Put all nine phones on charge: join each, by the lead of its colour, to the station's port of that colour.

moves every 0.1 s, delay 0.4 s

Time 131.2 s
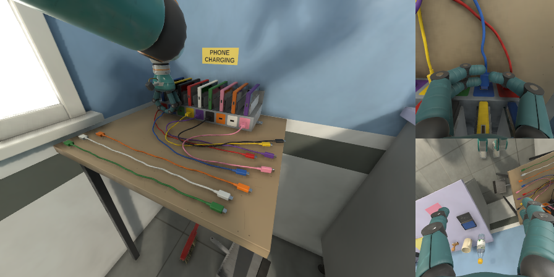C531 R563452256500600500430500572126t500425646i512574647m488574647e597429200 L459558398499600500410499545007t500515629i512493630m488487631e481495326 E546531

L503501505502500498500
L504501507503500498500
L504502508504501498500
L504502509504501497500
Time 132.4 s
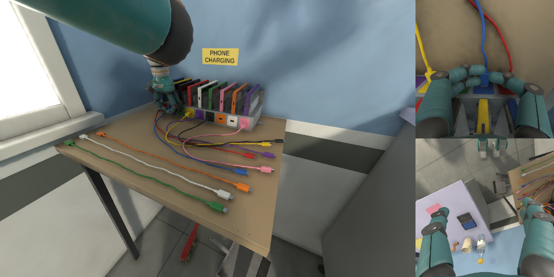C531 R563452256500600500430500572126t500425646i512574647m488574647e598429201 L460558400502600509410498544008t500515629i512493630m488487631e484496325 E546531

hold
L502502504t500481487i500515490m500518489
L501501502500500500500t500491494i500504496m500508494
L500500501t500503499i500491500m500497498e502496500
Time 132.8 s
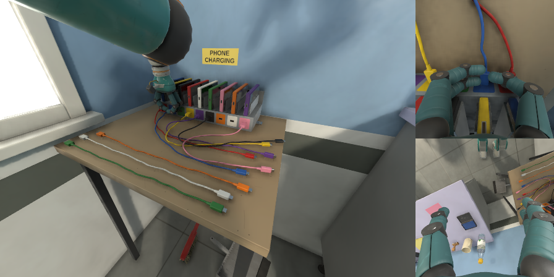C531 R563452256500600500430500572126t500425646i512574647m488574647e597429201 L460558400502600509410498544007t500514629i512493630m488487631e484496325 E546531

L500500500t500508501i500487501m500493500
L500500500500500500500t500509501i500486501m500492500
L499500499i500491501m500494500
L498498497i500497500m500498500
L497495495
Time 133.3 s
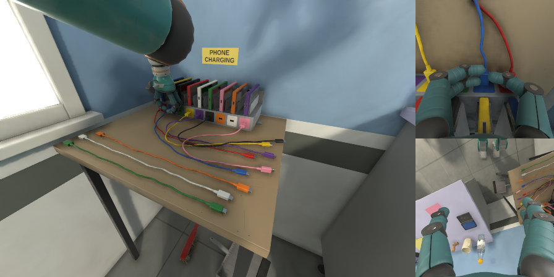C531 R563452256500600500430500572126t500425646i512574647m488574647e597429200 L460558400502600509410497544009t500514629i512491629m488486631e484495324 E546531

L494490489
L490487481500499500500t500499500
L485489475499492500500
L480492472499484500500
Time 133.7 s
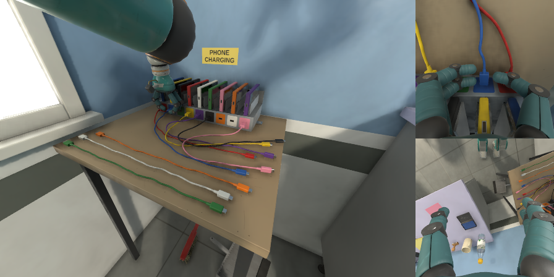C531 R563452256500600500430500572126t500425646i512574647m488574647e597429200 L459557399501600509410497544027t500523629i512479631m488479631e486495324 E546531

L477495475499479500500t500499500e510499494
L478497479499476499500e506497497
L479499481499474499500e503498498
L479499482499474500500e502499498
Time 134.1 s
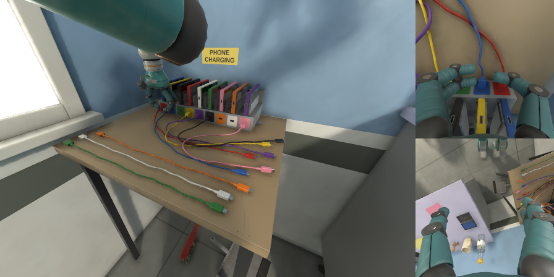C531 R563452256500600500430500572126t500425646i512574647m488574647e597429200 L455553392501600509408497540026t500523630i512479631m488479631e490496320 E546531

L479500482499474500500e501499499
L479500482499474500500e501499500
L479499482499474500500e500498501
L479499483500475500500
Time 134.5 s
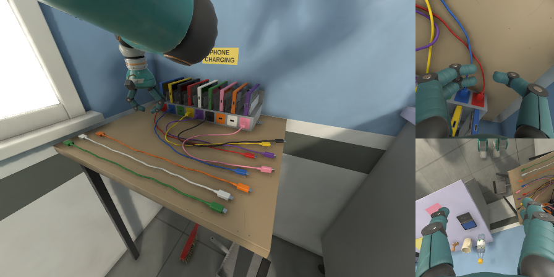C531 R563452256500600500430500572126t500425646i512574647m488574647e597429200 L444551380499600509400499500026t500522629i512479631m488479631e494495318 E546531

L480499483500475500500
L480500482499474500500
L479500482499474500500
L478500482499475499500
